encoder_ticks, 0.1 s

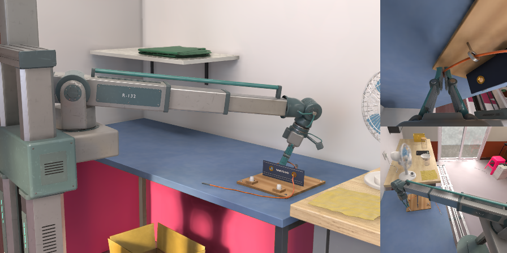R joints 24 83 191 198 10 -104 28, 763 -280 46, -24 30 -92, -78 -62 0, 3. Torso joints 702. Base. Camera -646 -1676 622, 56 80 -22, 82 -57 0
2326,2998,191,198,2167,866,2361,3,702,0,0,2048

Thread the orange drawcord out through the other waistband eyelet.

2301,3003,185,191,2127,842,2249,0,702,0,0,2048
